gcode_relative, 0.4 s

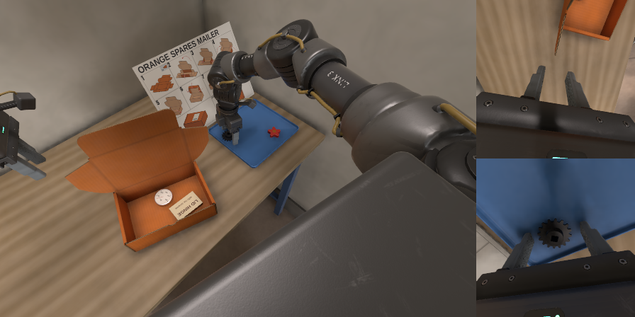R 624 -321 16, 0 0 -100, -100 5 0, 78. L 568 183 273, -1 -9 -100, -100 9 0, 35. Base. Camera 111 -38 687, 49 -30 -82, -53 -85 0

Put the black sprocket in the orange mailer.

T1 G91 G1 X0.2 Y-0.1 Z-0.4 A0.0 B0.0 C0.0 S72.0
